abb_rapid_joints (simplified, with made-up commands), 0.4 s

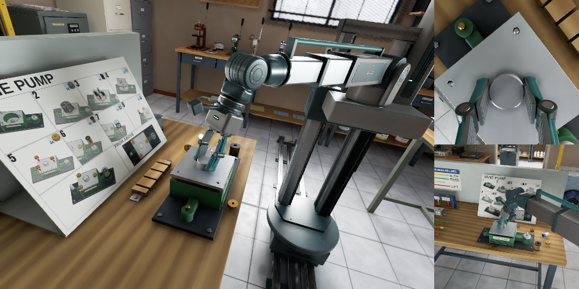R joints 40 91 121 121 1 -69 -4, 657 -499 102, 30 -22 -93, -59 -81 0, 37. Torso joints 676. Base. Camera 1087 -390 411, -85 -17 -51, -26 96 12
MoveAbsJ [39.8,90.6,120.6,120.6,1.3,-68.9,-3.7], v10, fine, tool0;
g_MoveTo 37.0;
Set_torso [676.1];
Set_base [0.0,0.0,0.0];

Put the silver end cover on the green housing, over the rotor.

MoveAbsJ [39.8,89.9,120.3,120.3,1.3,-68.2,-3.7], v30, fine, tool0;
g_MoveTo 27.2;
Set_base [0.2,0.0,0.0];
